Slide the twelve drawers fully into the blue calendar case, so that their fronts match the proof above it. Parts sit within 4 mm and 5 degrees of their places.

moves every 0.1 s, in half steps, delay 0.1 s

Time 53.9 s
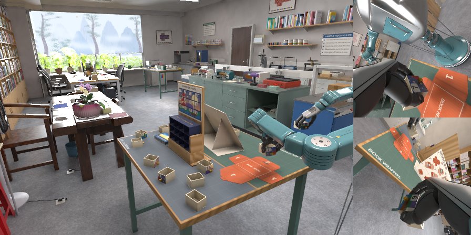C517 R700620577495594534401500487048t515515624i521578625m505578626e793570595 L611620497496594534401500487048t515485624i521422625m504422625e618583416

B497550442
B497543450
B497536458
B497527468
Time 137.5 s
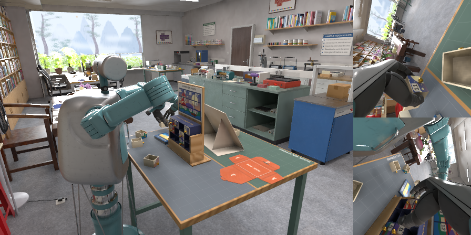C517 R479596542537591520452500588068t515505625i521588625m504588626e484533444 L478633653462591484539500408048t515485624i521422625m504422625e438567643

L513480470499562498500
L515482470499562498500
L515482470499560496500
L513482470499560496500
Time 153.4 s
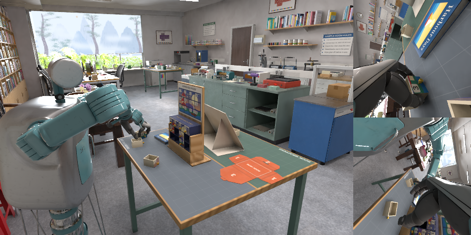C517 R444596501537591520452500588068t515505625i521588625m504588626e450533403 L435647624468591528435500424050t515486624i521422625m504421625e371570611

L502444495500506500500t501481497i500513498m500508499
L514442478501526502500i499514498m500509498
L525456462501546502500
L531476454501558502500
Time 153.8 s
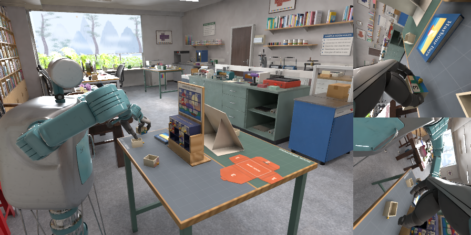C517 R444596501537591520452500588068t515505625i521588625m504588626e450533403 L437636621472591532426500433048t515485624i521422625m504422625e366569611

L532494451503560501500
L531502449503562501500
L531504449503562501500
L531502447502562499500
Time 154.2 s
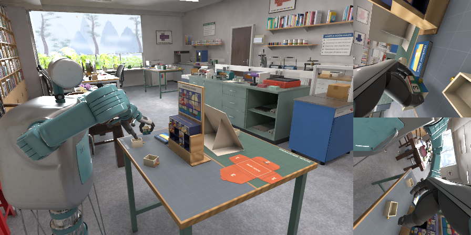C517 R444596501537591520452500588068t515505625i521588625m504588626e450533403 L445635611487590543404500472048t515485624i521423625m504422625e362570611

L531500441502562499500
L527498438504562501500
L529498435506562498500
L527496431506562498500
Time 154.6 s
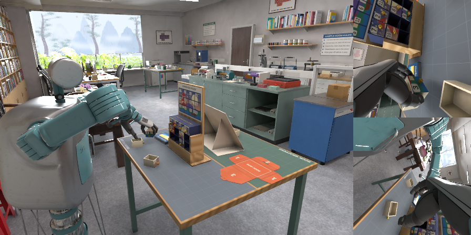C517 R444596501537591520452500588068t515505625i521588625m504588626e450533403 L452635598508588546402500518048t515485624i521423625m504422625e361571611

L526494428506562498500
L527492423505562496500
L526492421507562496500
L525490419506562494500
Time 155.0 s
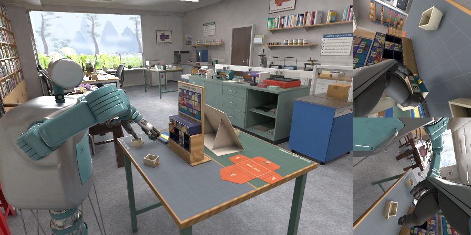C517 R444596501537591520452500588068t515505625i521588625m504588626e450533403 L458633582531586541420500560048t515485624i521423625m504422625e364570611

L527490419506562492500
L531490424504560492500
L537490435504556494500e558476497
L543492466502538495500
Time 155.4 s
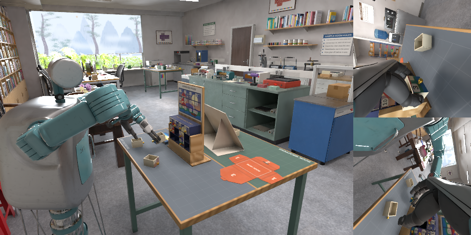C517 R444596501537591520452500588068t515505625i521588625m504588626e450533403 L465631565550582526454500589048t515485624i521423625m504422625e372569611

L546496497501518497500
L528500507500508500500
L510500503
L501500502
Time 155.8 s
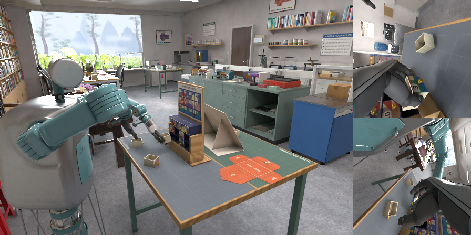C517 R444596501537591520452500588068t515505625i521588625m504588626e450533403 L473630563555581519467500594048t515485624i521423625m504422625e381565609

hold
hold
hold
hold
L508502504499500498500
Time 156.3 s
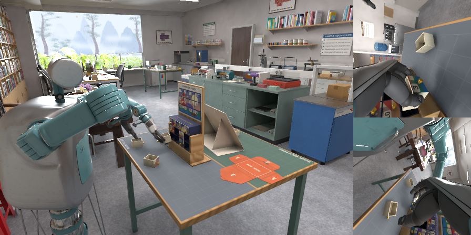C517 R444596501537591520452500588068t515505625i521588625m504588626e450533403 L473630563555581519467500594048t515485624i521423625m504422625e382565609

L516502509499500496500
L516502509
L513500506
L508504504501500502500
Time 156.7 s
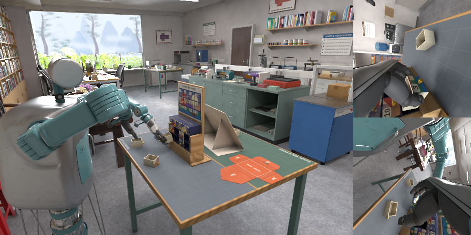C517 R444596501537591520452500588068t515505625i521588625m504588626e450533403 L476631565556581519467501594048t515485624i521423625m504422625e383565609

L503508503499500504500
L501506508498498505500t500481497i500513498m501507499
L499498511496494508500
L506492506494488513500
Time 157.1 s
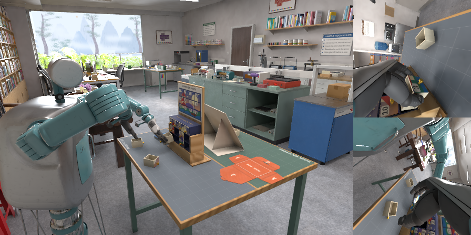C517 R444596501537591520452500588068t515505625i521588625m504588626e450533403 L476632566554582518466501594048t514485624i521423625m504422625e384565609

L513490500493484517500
L517492501495486516500
L520492502494490513500
L522492503494492508500
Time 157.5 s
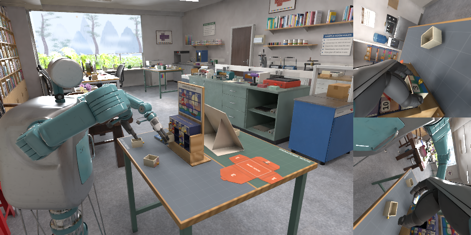C517 R444596501537591520452500588068t515505625i521588625m504588626e450533403 L478630566542589519457501590048t513485624i521423625m504422625e388563608

L523494505498492505500
L525496506499494503500
L526496508500496500500t503481497
L517498507
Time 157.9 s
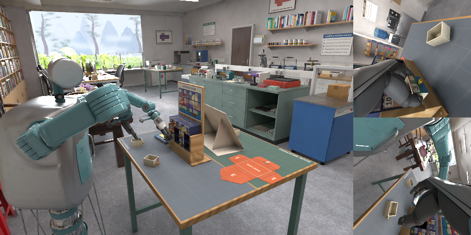C517 R444596501537591520452500588068t515505625i521588625m504588626e450533403 L483629567538590519453502588048t514485624i521423625m504422625e392562606

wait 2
L500500500
Lt501486498i500510499m500506499
Lt500495500i500503500m500502500
Lt500501500i500499500m500499500
Lt500501500i500499500m500499500
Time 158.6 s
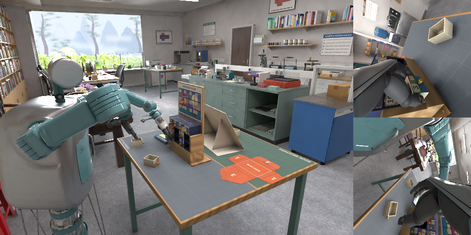C517 R444596501537591520452500588068t515505625i521588625m504588626e450533403 L485628568539590519452502588049t515486624i521422626m504422626e394562606

Lt500501500i500498500m500498500
Lt500502500i500498500m500498500
Lt500505500i500494500m500494500
Lt500508500i500491500m500492500
Lt500506500i500493500
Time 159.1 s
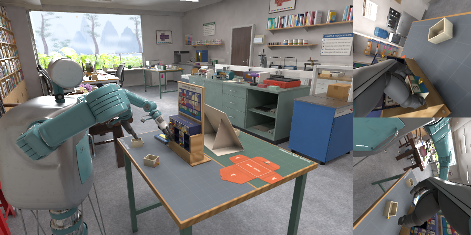C517 R444596501537591520452500588068t515505625i521588625m504588626e450533403 L485628568539590519452501588056t515490625i521419626m504418626e394562606

Lt500503500
L495500498
L476498485501500502500e487490505
L454496478e472494510
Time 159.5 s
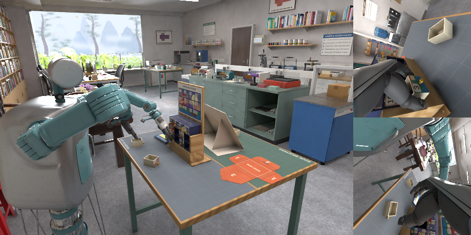C517 R444596501537591520452500588068t515505625i521588625m504588626e450533403 L484628568539590519452501588068t515495625i522412626m504412626e393562606

L450492490501498502500e456506515
L458492512
L478494529
L499496534
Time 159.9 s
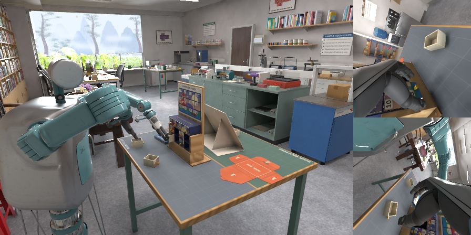C517 R444596501537591520452500588068t515505625i521588625m504588626e450534403 L475627566537590520451500587068t515495625i522412626m504412626e386563608

L524498532
L537500528
L534500520
L526500514
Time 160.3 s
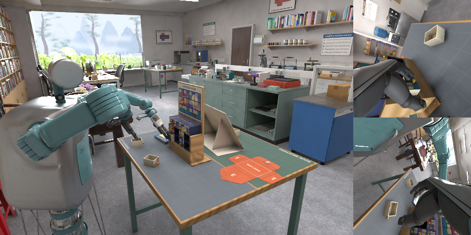C517 R444596501537591520452500588068t515505625i521588625m504588626e450534403 L478627573537591520452500588069t515495625i522412626m504412626e386564608

L518500509
L511500507
hold
hold
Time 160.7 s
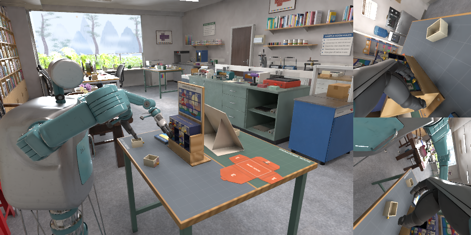C517 R444596501537591520452500588068t515505625i521588625m504588626e450534403 L483627575537591520452500587068t515495625i522412626m504412626e389564607

hold
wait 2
L503500501m499500499
hold
hold
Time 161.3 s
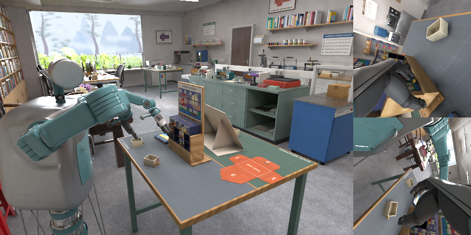C517 R444596501537591520452500588068t515505625i521588625m504588626e450534403 L483627575537591520452500588068t515495625i522412626m505412625e389564607

hold
R505480484 L474498486t500501500i500498500m499497500
R509458465499500503500 L450496471502496499500
R511440452498500505500 L451496462500480500500
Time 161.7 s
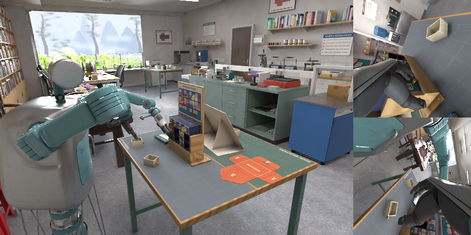C517 R445595500537591520452500588068t515505625i521588625m504588626e450534401 L481627574537591520452500588069t515495624i522412626m504412625e388564608

R514434449e481498445 L468496462499462503500
R517430444497500503500e478498442 L486500465499450503500e508510499
R517424439498500505500e476502441 L501500466498442501500
R518422437498500505500e476504447 L511502464498436501500
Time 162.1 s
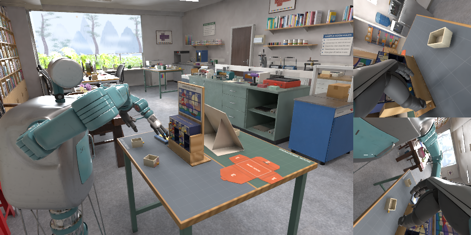C517 R447581489535592519452500588068t515505625i521588625m504588626e446534388 L473626567531591529433499574071t515496625i522410626m504409625e384564609

R518418435496500506500e474498456 L517498456499436498500
R516428442e478498467 L515498446501436497500
R512444456497500503500e484498478 L513498439501436497500
R510466473e490496489 L512500437501436497500
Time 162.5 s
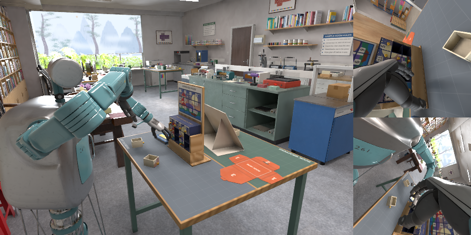C517 R450564475531593517451500587068t515505625i521588625m504588626e441534379 L475626558515591539407500536071t515496625i522410626m504409625e400564603

R504486488 L512500435501436497500
L508500436500436500500e599500407
L506498439500436500500e585500403
L505496441500436500500e572502401
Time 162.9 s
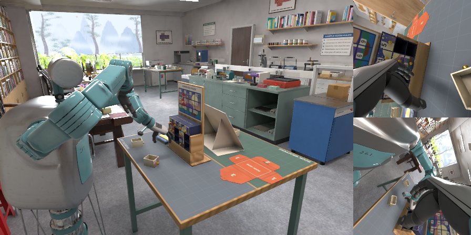C517 R451560472530594517451500587068t515505625i521588625m504588626e439534377 L476626544496591542401501490071t515496625i522410626m504409625e423565586

L502498444501436502500e561488399
L503496446500438500500e550472398
L501494447500438500500e538462400
L500498449499438498500e528466404
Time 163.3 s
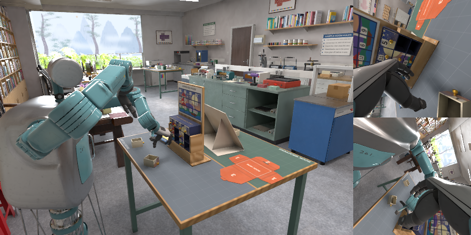C517 R451560472530594516452500587068t515505625i521588625m504588626e439534377 L476625532477590536416500445071t515496625i522410626m504409625e436562564

L496504453499438498500e521478408
R499500503501500502500 L491518463499448498500e513496432
L485534480500466500500e509518463
R500500500 L485534494500482500500e504522488
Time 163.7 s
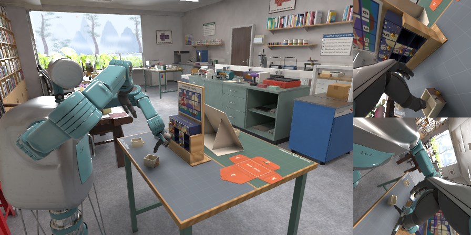C517 R451560472530594517452500588068t515505625i521588625m504588626e439534377 L475626521465591523447501415071t515496625i522410626m504409625e441558546

R500500500
L498504501
hold
hold
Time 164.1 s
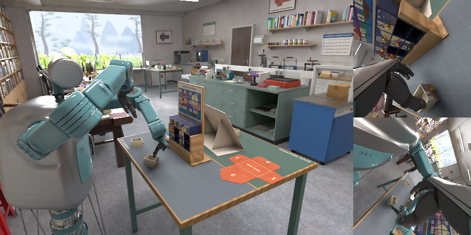C517 R451560472530594517452500588068t515505625i521588625m504588626e439534377 L473631520463591520454501411071t515496625i522410626m504409625e441560544

hold
hold
L491520503498500501500t500497500i500502500m500504501
L481540506t500496500i500504500m500505501
L478552510
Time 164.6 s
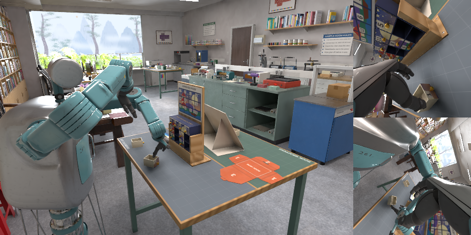C517 R451560472530594517452500588068t515505625i521588625m504588626e439534377 L472632521463591520454500411071t515496625i522410626m504410625e441561545

L476554510t500497500i500501500m500501500
L478550510t500491500i499505500m500503500
L482542508t500498500i500501500m500501500
L489524506t500502500m501500500
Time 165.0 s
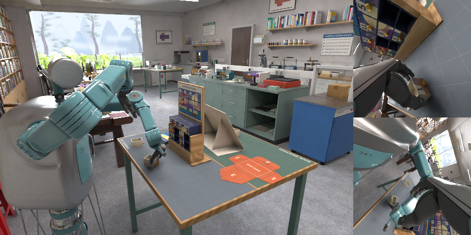C517 R451560472530594517452500588068t515505625i521588625m504588626e439534377 L467643523463591519454500411062t515491625i521414626m504414626e441568548

Lm500499500
Lt500503500
hold
Lt500498500i500502500m500503500
Lt500495500i500504500m500505500
Lm500505500
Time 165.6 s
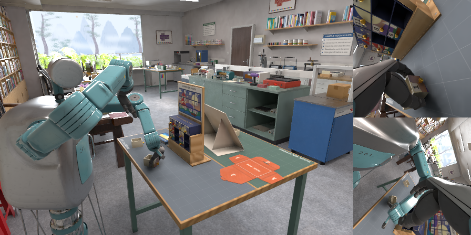C517 R451560472530594517452500588068t515505625i521588625m504588626e439534377 L466647523463591519454500411062t515492625i521415626m504415626e441569548

Lt500496500i500505500m500505500
Lt500496500i500505500m500505500
Li500505500m500502500
Lt500501500i500501500
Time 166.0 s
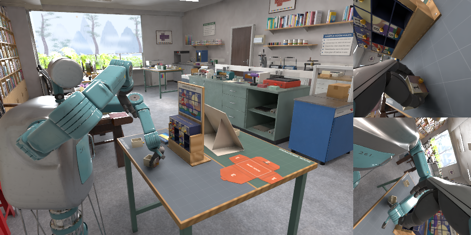C517 R451560472530594517452500588068t515505625i521588625m504588626e439534377 L466646523463591519454500411052t515488625i521421626m504421626e441569548

Lt500493499i500504499m500502499
Lt501486498i499508498m500505498
Lt501480497i499511498m500507498
L500496500
L500470500t501481497i500513498m500508499e499474503
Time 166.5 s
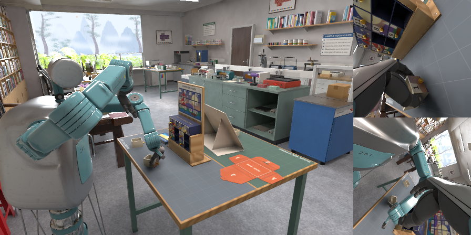C517 R451560472530594517452500588068t515505625i521588625m504588626e439534377 L466646523463591519454500411049t515486624i521422625m504422625e441569548

L502444499498504501500
L506438498492520503500
L510448499485536505500
L516466499482544508500
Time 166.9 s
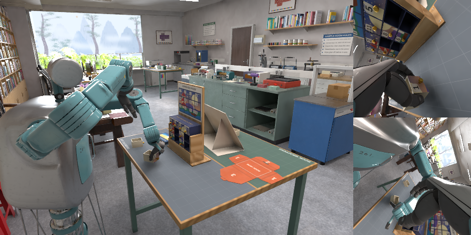C517 R451560472530594517452500588068t515505625i521588625m504588626e439534377 L466637523463591519449498414048t515486624i521423625m504422625e440562551

L519480500482548508500
L523478500480548511500
L529472505482546515500
L530478509481548513500e482484540
